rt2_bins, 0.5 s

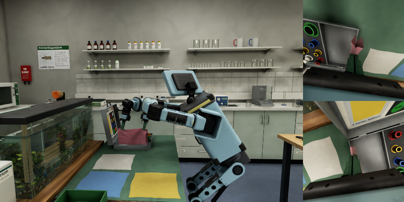R 687 -8 172, 24 0 -97, -4 -100 -1, 2. L 509 -1 175, 24 -2 -97, 4 100 -1, 2. Base. Camera 313 1511 579, 9 -99 -12, -100 -9 -1

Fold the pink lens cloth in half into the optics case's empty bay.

0 135 125 116 128 129 140 250 134 116 116 129 127 139 253 128 128 128
